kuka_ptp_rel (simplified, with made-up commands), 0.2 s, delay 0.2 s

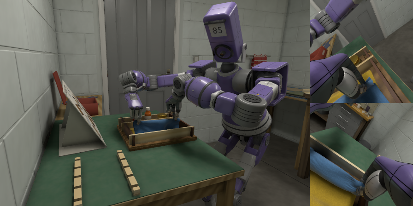R joints 107 52 -65 91 102 -72 -38, 552 -173 94, 0 0 -100, 29 96 0, 0, tips 15 41 123, 17 54 124, 7 45 63, -10 43 56. L joints 110 17 -76 110 93 -69 -17, 363 -116 93, -1 1 -100, 29 96 1, 0, tips 16 -40 122, 17 -54 124, 7 -45 63, -10 -43 56. Torso joints 336. Base. Camera 1016 556 395, -60 -77 -23, -79 61 1

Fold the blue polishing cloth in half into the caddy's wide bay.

R: PTP_REL {A1 -2.16, A2 2.11, A3 0.36, A4 0.13, A5 0.62, A6 0.81, A7 -2.74}
L: PTP_REL {A1 -1.06, A2 -2.66, A3 -1.48, A4 -1.63, A5 -2.33, A6 1.17, A7 0.89}
